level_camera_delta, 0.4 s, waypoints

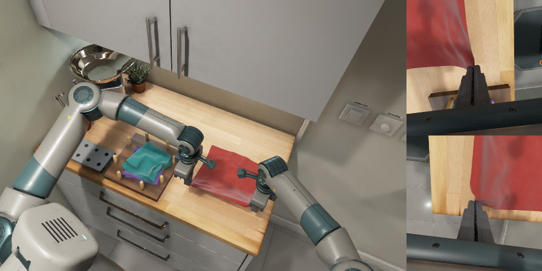R 249 1000 450, 0 100 0, 45 0 89, 2. L 5 1002 549, 0 100 0, -41 1 -91, 2. Base. Camera 1092, 5 79 61, 100 -6 0

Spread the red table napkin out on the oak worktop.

R479477458500498500501 L479474463499503501503 B500500500
